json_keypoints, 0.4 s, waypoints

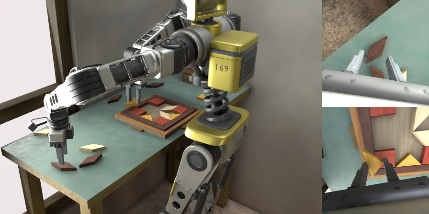R 389 -42 75, 0 0 -100, -100 -3 0, 37. L 355 419 51, 0 0 -100, 60 -80 0, 54. Base. Camera -510 1144 782, 48 -75 -45, -84 -54 1
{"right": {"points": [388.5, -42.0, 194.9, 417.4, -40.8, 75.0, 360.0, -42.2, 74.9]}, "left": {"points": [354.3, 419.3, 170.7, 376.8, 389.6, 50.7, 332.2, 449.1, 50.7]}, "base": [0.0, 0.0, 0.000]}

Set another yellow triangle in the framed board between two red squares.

{"right": {"points": [364.0, -95.9, 183.1, 374.2, -96.1, 63.1, 354.2, -94.5, 63.1]}, "left": {"points": [354.1, 418.9, 170.9, 376.7, 389.4, 50.9, 332.1, 448.8, 50.9]}, "base": [-0.2, 0.0, 0.000]}
